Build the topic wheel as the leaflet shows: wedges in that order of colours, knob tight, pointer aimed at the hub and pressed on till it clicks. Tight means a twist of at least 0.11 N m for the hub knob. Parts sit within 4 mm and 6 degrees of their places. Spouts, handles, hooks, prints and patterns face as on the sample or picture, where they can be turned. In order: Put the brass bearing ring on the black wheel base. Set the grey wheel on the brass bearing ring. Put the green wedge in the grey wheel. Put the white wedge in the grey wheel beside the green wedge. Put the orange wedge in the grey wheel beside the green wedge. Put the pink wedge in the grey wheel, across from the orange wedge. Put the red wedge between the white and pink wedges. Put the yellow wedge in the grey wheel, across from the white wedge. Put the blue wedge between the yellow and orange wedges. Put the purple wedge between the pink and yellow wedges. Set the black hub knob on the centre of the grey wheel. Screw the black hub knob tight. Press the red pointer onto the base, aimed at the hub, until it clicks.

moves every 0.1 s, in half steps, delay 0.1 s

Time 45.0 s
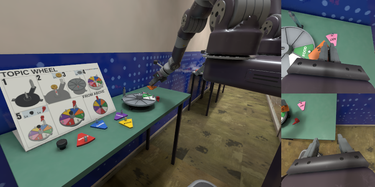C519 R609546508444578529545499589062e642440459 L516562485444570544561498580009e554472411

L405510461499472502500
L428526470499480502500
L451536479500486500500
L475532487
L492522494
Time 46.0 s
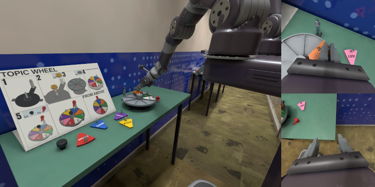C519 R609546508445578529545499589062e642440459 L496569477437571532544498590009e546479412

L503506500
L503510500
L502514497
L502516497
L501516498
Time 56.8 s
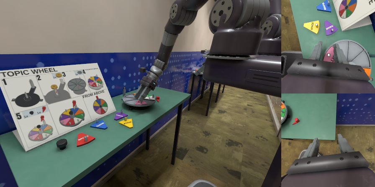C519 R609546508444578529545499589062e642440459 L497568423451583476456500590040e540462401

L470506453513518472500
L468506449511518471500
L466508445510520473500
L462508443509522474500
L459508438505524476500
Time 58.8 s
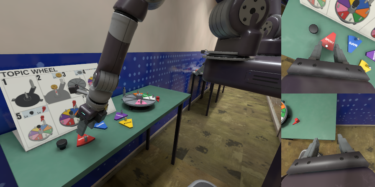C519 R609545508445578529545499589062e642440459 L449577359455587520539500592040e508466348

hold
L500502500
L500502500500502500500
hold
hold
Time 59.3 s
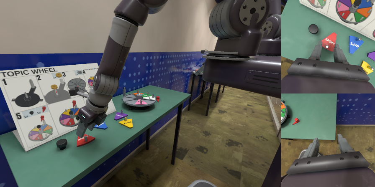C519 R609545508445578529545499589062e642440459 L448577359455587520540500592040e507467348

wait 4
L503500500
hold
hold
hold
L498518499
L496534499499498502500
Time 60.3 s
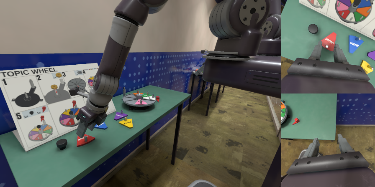C519 R609545508445578529545499589062e642440459 L449578359455587520540500592040e507468348

L496536499
L497532500500500500460
L497520500500500500500
L500508500
hold
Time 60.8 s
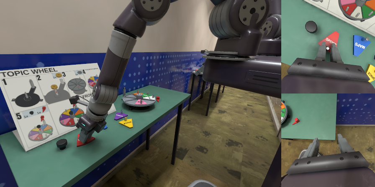C519 R609545508445578529545499589062e642440459 L447585359455587519540500592010e507475348

hold
hold
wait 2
L506494505498500499500
L515484516
L533474536497498493500
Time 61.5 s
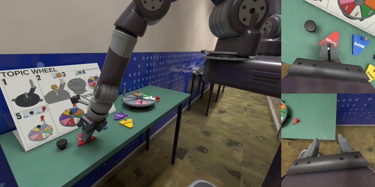C519 R609545508445578529545499589062e642440459 L449583361455587518539501592010e508473350

L552468555495496489500
L561466566495496489500
L566468573497498488500
L571470576497498488500
L571470576498496489500
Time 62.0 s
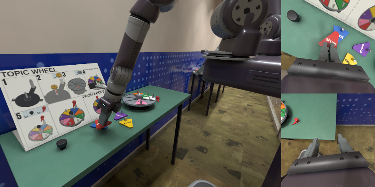C519 R609546508445578529545499589062e642440459 L465574379463592513536501593010e519461362

L571472576499496492500
L571472576499496492500
L571472576e538468543
L570472578501498498500e541472539
Re502500501 L567474578502496501500e542476538
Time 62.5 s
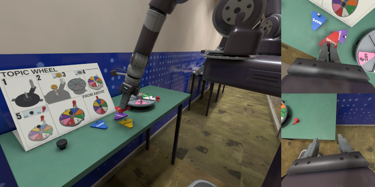C519 R609545508445578529545499589062e642440459 L483567398468594511533500594010e529454371

L568474579503496502500
L569476582504496505500
L568482579504496505500
L567486581504496508500
L566492583505498511500
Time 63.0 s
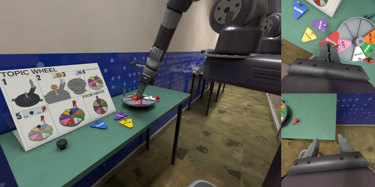C519 R609546508445578529545499589062e642440459 L503560422462592511528500596010e545450382

L565504581506498512500
L560520573506496512500
L546538556505498511500
L528550533
L512544514503500502500
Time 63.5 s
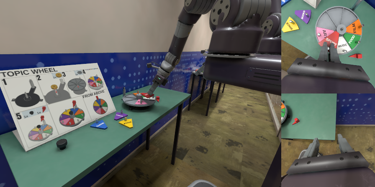C519 R609546508445578529545499589062e642440459 L517567439453588513526500596010e554461392

L504528505
L500514500
L501506498
hold
hold
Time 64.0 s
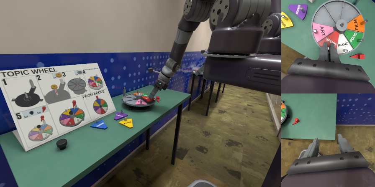C519 R609546508445578529545499589062e642440459 L518571440453587514526499597010e554464393

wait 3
L497502498
hold
hold
L501500498
hold
hold
L501504498
L501506498498500499500e496496512
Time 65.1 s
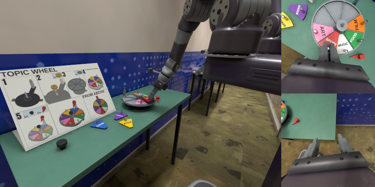C519 R609546508445578529545499589062e642440459 L517571440453587514526499597010e554464393

L501510498e495498514
Re501500498 L501512498e497502510
L501516498e498508506
L501516498e498510506
Le498504506
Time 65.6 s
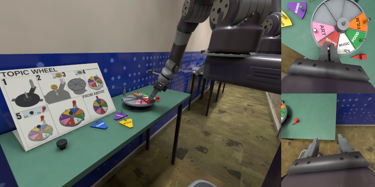C519 R609546508445578529545499589062e642440459 L518574440454588513526500597010e553466396

L500504500500502500530
hold
L500502497
hold
hold
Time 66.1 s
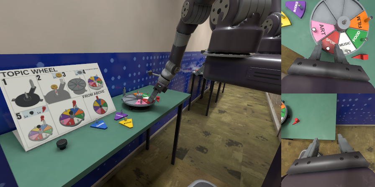C519 R609546508445578529545499589062e642440459 L517575440454588513527500596040e553466397

hold
L501486498
L500470497501500498500
L492458487499506492500
L482454474495514486500
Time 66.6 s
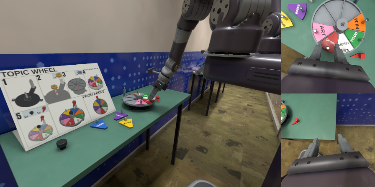C519 R609546508444578529545499589062e642440459 L517569438456589514529499596040e552459395

L474468464492522480500
L470490456489526477500
L466504451489530477500
L463510449491532481500
L459512443492534487500
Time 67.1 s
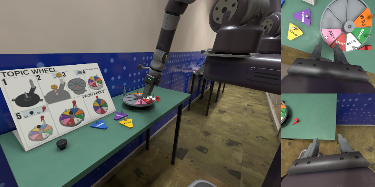C519 R609546508445578529545499589062e642440459 L508565427477596515552499585040e537448394

L456512441495536494500
L454510444500536503500
L453510446507536507500
L455508450513532512500
L463508456517528515500
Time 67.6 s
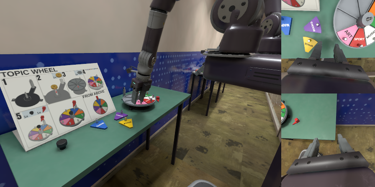C519 R609546508444578529545499589062e642440459 L495568412481595525577499563040e528451379

L470506463518524513500e509528437
L473504473518520513500e483514463
L470506476519520514500e471514469
L470510473522522514500e461520465
L471516472525522513500e451530462
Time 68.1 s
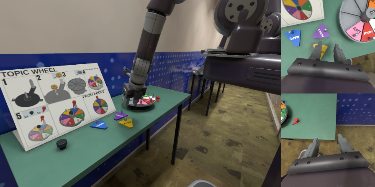C519 R609546508445578529545499589062e642440459 L487569404477586546589500545040e524456366

Re499500502 L478528476522518511500e455540467
Re498498503 L485534484514512508500e463544476
Re498498503 L494530491506506505500e477532491
L500522497e484520498
hold
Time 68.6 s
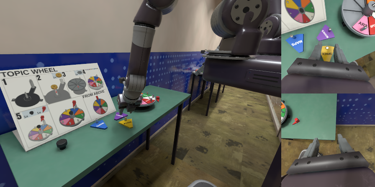C519 R609546508445578529545499589062e642440459 L483576400477578558593501536040e515465361

L503506500
L500502500
hold
hold
L500518503
L499534504501498498500e481528509
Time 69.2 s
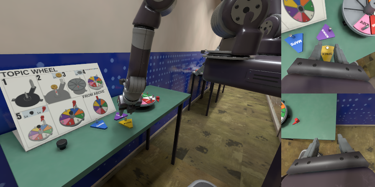C519 R609546508445578529545499589062e642440459 L483577400477578558593501536040e514467362

L499538504
L499532504500500500460
L499518502
L500508500
hold
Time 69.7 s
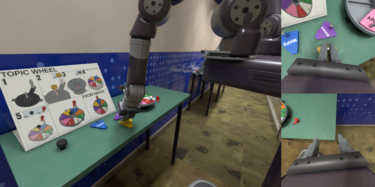C519 R609545508445578529545499589062e642440459 L483585401477578558593500537010e512473363

hold
L500492503498496499500
L500482507496494499500
L497472518492488497500
L497466528487480493500
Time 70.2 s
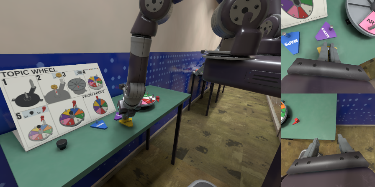C519 R609546508445578529545499589062e642440459 L482582403475580555592501540010e514468366

L496468536484474491500
L495472541484470491500
L494474543485470489500
L496476544487470491500
L496478546489468492500
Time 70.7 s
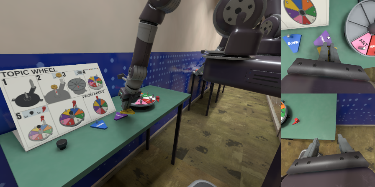C519 R609546508445578529545499589062e642440459 L481573413471588537578500563010e521459378

L495478548493466493500
L495478551496466495500
L495478551498466499500e533512519
L495478551500466503500
Re499500502 L492480551504466505500e524518522
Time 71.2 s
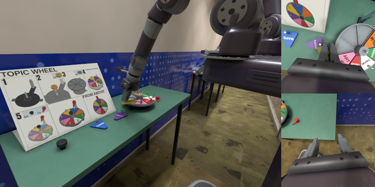C519 R609546508445578529545499589062e642440459 L480567428466591522554500584010e530461385

L491484550506466509500
Re499500502 L490486547506468512500e520526524
L492488546507468515500
L492492546505468516500
Re499500502 L491500543504470518500e513536539
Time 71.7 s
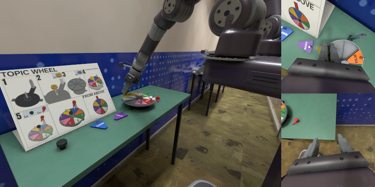C519 R609546508445578529545499589062e642440460 L478563441452587514525499597010e536469392

L491506540503474520500
L495520531503478517500
Re499500502 L498530520503484512500e504544532
Re498500503 L499530512503492507500e500530524
L500522503500498503500
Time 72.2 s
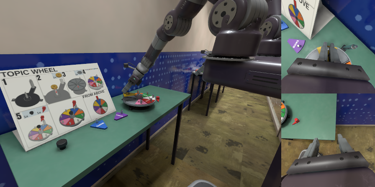C519 R609546508445578529545499589062e642440460 L476567450438579504505499600010e537479401

L501514498
hold
hold
hold
L500504497500498500500
L501506496
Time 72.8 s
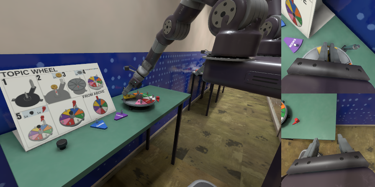C519 R609546508445578529545499589062e642440460 L476570451438578504504499600010e537481401

L502510497500498500500
L501514498
L501516498e493502513
L501516498e495500511
L501510498e496502505
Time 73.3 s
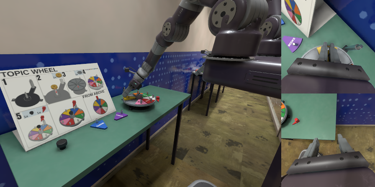C519 R609545508445578529545499589062e642439460 L476573450438578502503499600010e536482403

L501506498501500498530e499502502
Le499502502
L500502497
hold
hold
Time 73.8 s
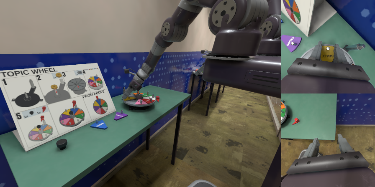C519 R609546508445578529545499589062e642439460 L476574450438579503503498600040e536482403

hold
L500486497
L499468494500502500500
L493444485498508499500
L487428471498516496500
L477436454499526494500
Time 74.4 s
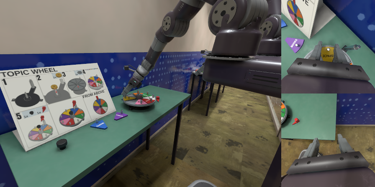C519 R609546508445578529545499589062e642439460 L475565448439579505507499600040e536471399

L470454439499534494500
L468474435499538494500
Re501500498 L468490435498538496500e474462447
L469502433498538496500
L471508434500538497500
